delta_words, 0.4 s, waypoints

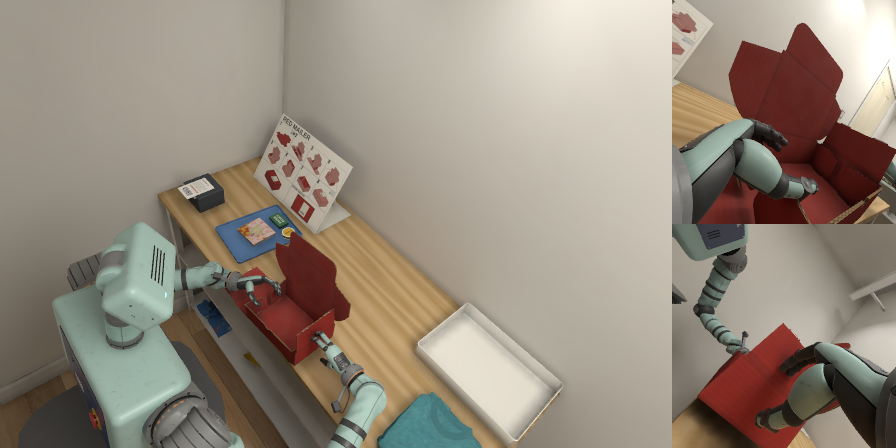R 75 1106 611, -47 65 60, -40 -76 51, 59, tips 13 3 104, 17 73 106, 3 76 105. L -87 1135 791, 61 11 -79, -79 18 -59, 58, tips 22 -6 105, 18 -76 106, 5 -77 105. Base. Camera 2012, 8 70 71, 99 -11 0

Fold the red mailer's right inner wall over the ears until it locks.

R left 23 down 8 away 28 tipnear 8 tipright 6 open 1t500500500i501503499m500499500 L down 4 near 1 tipright 1 open 2t491502500i500500500m499501500 B500500500
